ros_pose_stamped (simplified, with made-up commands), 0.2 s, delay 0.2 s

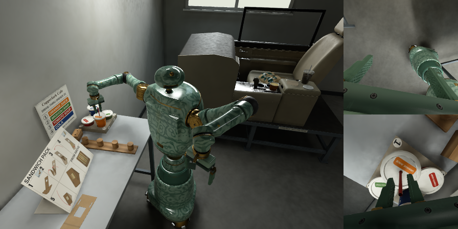R 271 -559 171, 0 -2 -100, 99 -17 0, 26. L 353 448 372, 0 0 -100, 0 -100 0, 110. Base. Camera 837 741 1072, -60 -55 -58, -68 73 1
right_pose: {position: {x: 0.2713, y: -0.5592, z: 0.1708}, orientation: {x: 0.764, y: 0.645, z: -0.008, w: 0.006}}
right_gripper: {position: 0.0264}
left_pose: {position: {x: 0.3525, y: 0.4484, z: 0.3716}, orientation: {x: -1.000, y: -0.001, z: 0.002, w: 0.000}}
left_gripper: {position: 0.1100}
base: {forward: 0.0000, left: 0.0000, turn_left: 0.000}

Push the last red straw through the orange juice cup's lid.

right_pose: {position: {x: 0.2716, y: -0.5594, z: 0.1833}, orientation: {x: 0.764, y: 0.645, z: -0.008, w: 0.006}}
left_pose: {position: {x: 0.3528, y: 0.4485, z: 0.3715}, orientation: {x: -1.000, y: -0.001, z: 0.002, w: 0.000}}
